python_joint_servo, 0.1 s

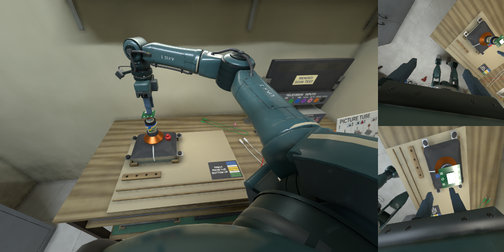R joints 103 27 -93 68 -81 97 -20, 567 -174 314, 1 -1 -100, 87 -49 1, 39. L joints 146 11 -139 47 -31 108 -159, 500 182 564, 0 0 -100, 0 -100 0, 110. Torso joints 421. Base. Head -34 39. Camera 101 -49 581, 64 -44 -62, -57 -82 0
right.servo_j([1.801, 0.476, -1.621, 1.189, -1.414, 1.694, -0.345])
right.gripper.move(0.039)
left.servo_j([2.542, 0.186, -2.427, 0.820, -0.535, 1.891, -2.769])
left.gripper.move(0.110)
torso.move(0.421)
base.move(0.000, 0.000, 0.000)
head.move(-0.602, 0.674)

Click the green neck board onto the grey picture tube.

right.servo_j([1.822, 0.606, -1.602, 1.449, -1.387, 1.706, -0.210])
left.servo_j([2.542, 0.186, -2.427, 0.819, -0.536, 1.890, -2.769])
head.move(-0.601, 0.674)
